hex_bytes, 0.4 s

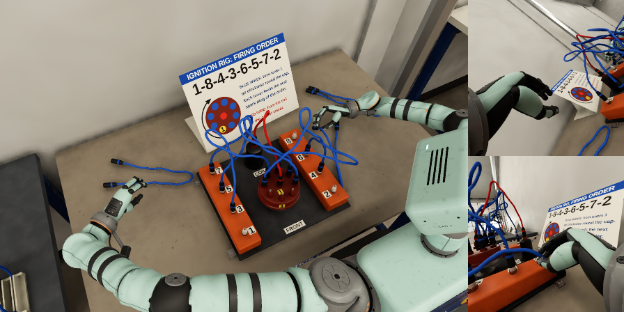R 274 949 763, -60 42 -68, -80 -37 48, 4, tips 13 33 103, 19 49 105, 5 51 104. L -274 812 445, 30 66 69, -30 75 -59, 22, tips 13 -22 105, 20 -57 105, 5 -57 105. Base. Camera 1052, -2 83 56, 100 3 0

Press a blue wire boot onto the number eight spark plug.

8F08D98B862FA09A1BFFF800800800800800800800800800800800800800800800B98800800800800800800800800800800800800
